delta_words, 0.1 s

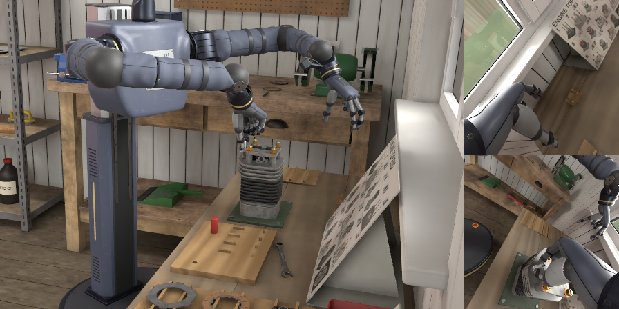R 47 427 1504, 1 100 0, 44 -1 90, 0, tips 16 37 124, 17 57 125, 7 45 63, -10 43 56, -22 42 51. L 341 400 1698, -1 100 0, -73 -1 68, 94, tips 15 8 124, 24 -101 125, 6 -101 125, -10 -41 66, -21 -39 60. Base. Camera 608, 1 29 96, 100 -4 0

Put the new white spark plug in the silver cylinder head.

R right 0 tipaway 0 open 1t500499500i500501500m500500500r500500501l500500500 L right 0 tipaway 0t500500500i500500500m500501500l500500500 B500500500
